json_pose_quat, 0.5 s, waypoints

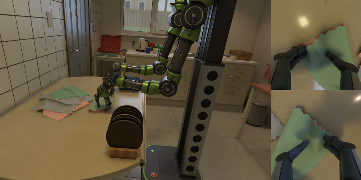R 575 -116 799, 4 4 -100, -71 -71 -6, 39, tips 0 -29 145, 12 28 147, -12 28 146. L 559 104 798, 5 -3 -100, 88 -47 5, 50, tips 0 34 145, 12 -33 146, -12 -33 146. Base. Camera 305 1119 1342, 3 -93 -36, -100 -6 6
{"right": {"position": [0.575, -0.116, 0.799], "rotation": [0.025, -0.924, 0.382, -0.010], "gripper": 0.039, "thumb": [0.000, -0.029, 0.145], "index": [0.012, 0.028, 0.147], "middle": [-0.012, 0.028, 0.146]}, "left": {"position": [0.559, 0.104, 0.798], "rotation": [0.023, 0.858, 0.514, 0.012], "gripper": 0.050, "thumb": [0.000, 0.034, 0.145], "index": [0.012, -0.033, 0.146], "middle": [-0.012, -0.033, 0.146]}, "base": [0.000, 0.000, 0.000]}

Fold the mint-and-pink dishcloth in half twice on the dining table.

{"right": {"gripper": 0.040, "index": [0.012, 0.029, 0.146]}, "left": {"position": [0.560, 0.103, 0.796], "rotation": [0.010, 0.858, 0.514, 0.006], "gripper": 0.051, "thumb": [0.000, 0.034, 0.146], "index": [0.012, -0.033, 0.147], "middle": [-0.012, -0.034, 0.147]}}
